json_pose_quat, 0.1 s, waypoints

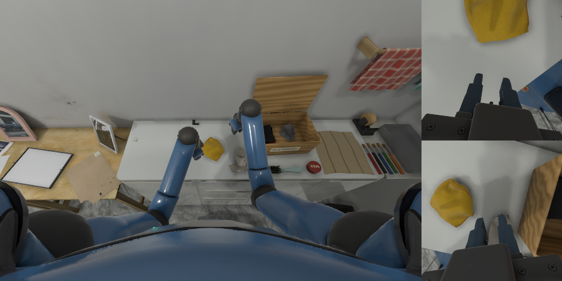R 567 -128 180, 26 7 -96, 43 -90 5, 22. L 466 75 115, 17 -4 -98, -81 -58 -12, 30. Base. Head 0 58. Camera 99 0 832, 53 0 -85, 0 -100 0
{"right": {"position": [0.567, -0.128, 0.180], "rotation": [0.004, -0.966, -0.219, -0.138], "gripper": 0.022}, "left": {"position": [0.466, 0.075, 0.115], "rotation": [0.023, -0.884, 0.458, -0.086], "gripper": 0.030}, "base": [0.000, 0.000, 0.000], "head": [0.002, 1.011]}

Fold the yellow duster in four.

{"right": {"position": [0.547, -0.168, 0.190], "rotation": [0.032, -0.982, -0.109, -0.148]}, "left": {"position": [0.476, 0.025, 0.095], "rotation": [0.027, -0.830, 0.555, -0.055]}, "base": [0.000, 0.001, 0.001], "head": [0.009, 1.011]}
